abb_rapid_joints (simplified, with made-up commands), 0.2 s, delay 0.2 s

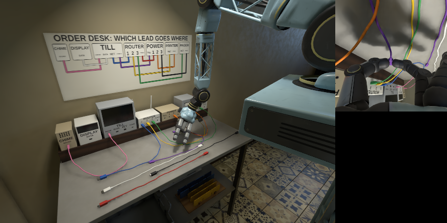R joints 18 63 -2 114 -76 -31 -79, 648 -75 863, 31 39 -87, -74 67 3, 5, tips 0 -16 159, 30 127 155, 0 12 161, -30 126 156. Torso joints 734. Base. Camera 67 530 1366, 68 -62 -40, -68 -73 -2
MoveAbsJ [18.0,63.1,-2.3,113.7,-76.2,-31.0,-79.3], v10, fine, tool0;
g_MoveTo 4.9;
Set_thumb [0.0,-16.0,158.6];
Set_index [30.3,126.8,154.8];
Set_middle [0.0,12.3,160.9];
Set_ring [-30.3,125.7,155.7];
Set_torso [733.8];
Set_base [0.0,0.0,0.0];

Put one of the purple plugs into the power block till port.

MoveAbsJ [15.0,60.1,-3.0,119.1,-54.5,-31.3,-82.2], v150, fine, tool0;
g_MoveTo 0.0;
Set_thumb [0.0,2.7,146.2];
Set_index [30.3,126.9,155.5];
Set_middle [0.0,-16.8,139.8];
Set_ring [-30.3,126.0,155.5];
